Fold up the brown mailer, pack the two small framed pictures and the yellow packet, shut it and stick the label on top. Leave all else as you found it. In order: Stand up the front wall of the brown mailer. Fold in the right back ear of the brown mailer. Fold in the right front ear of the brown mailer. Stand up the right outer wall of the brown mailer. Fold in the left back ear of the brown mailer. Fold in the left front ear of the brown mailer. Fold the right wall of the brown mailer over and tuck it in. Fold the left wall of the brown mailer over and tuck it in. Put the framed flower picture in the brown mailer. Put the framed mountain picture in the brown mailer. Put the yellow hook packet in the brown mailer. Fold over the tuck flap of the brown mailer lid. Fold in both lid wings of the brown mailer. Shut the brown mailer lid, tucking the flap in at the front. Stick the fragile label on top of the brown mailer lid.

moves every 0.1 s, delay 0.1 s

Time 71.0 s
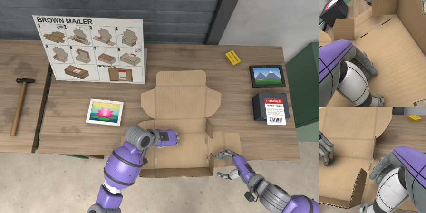C573 R563718256439579503508503600050t515514625i521579626m504579625r487580621e652683186 L509728278498600500402498481039t515481624i521426626m504427626r487425621e456694212

R529508492506523511500
R526510484506523511500
R524512480506523512500e506502465 Lm500499500
R520514481506522512500e501507470
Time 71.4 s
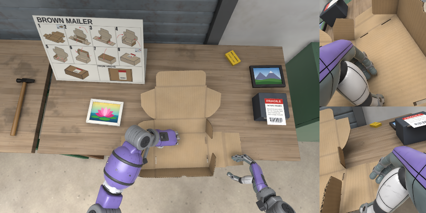C573 R576721253433567532542499591050t515514625i521580625m504579625r487580621e657682170 L509728278498600500402498481039t515481624i521425626m504427625r487425621e456694212

R517521483505519510500 Lm500498500
R511534489503511506500
R505543497501504502500 Li500485500
R496534507
